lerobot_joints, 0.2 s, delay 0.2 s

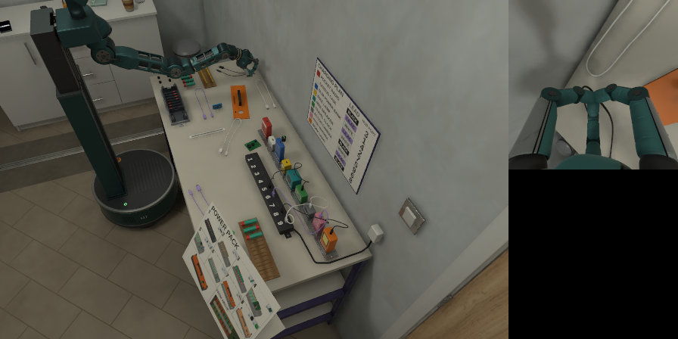R joints 5 58 51 12 -46 167, 806 -42 59, 42 3 -91, -90 -7 -42, 0, tips 0 -4 137, 7 4 137, -7 4 137. Torso joints 538. Base. Camera 193 -1667 1298, 23 60 -77, 94 -35 1
{"j1.pos": 5.4, "j2.pos": 58.3, "j3.pos": 51.5, "j4.pos": 12.2, "j5.pos": -45.8, "j6.pos": 167.0, "grip.pos": 0, "thumb_x.pos": 0.0, "thumb_y.pos": -3.8, "thumb_z.pos": 137.3, "index_x.pos": 7.2, "index_y.pos": 4.1, "index_z.pos": 137.0, "middle_x.pos": -7.4, "middle_y.pos": 4.2, "middle_z.pos": 136.8, "t1.pos": 537.6, "forward.pos": 0.0, "left.pos": 0.0, "turn_left.pos": 0.0}

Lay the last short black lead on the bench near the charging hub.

{"j1.pos": 3.4, "j2.pos": 61.1, "j3.pos": 63.2, "j4.pos": 10.3, "j5.pos": -62.7, "j6.pos": 168.2, "grip.pos": 11, "thumb_x.pos": 0.0, "thumb_y.pos": 13.6, "thumb_z.pos": 121.1, "index_x.pos": -15.9, "index_y.pos": -8.9, "index_z.pos": 114.2, "middle_x.pos": 15.6, "middle_y.pos": -8.7, "middle_z.pos": 114.1, "t1.pos": 537.6, "forward.pos": 0.0, "left.pos": 0.0, "turn_left.pos": 0.0}
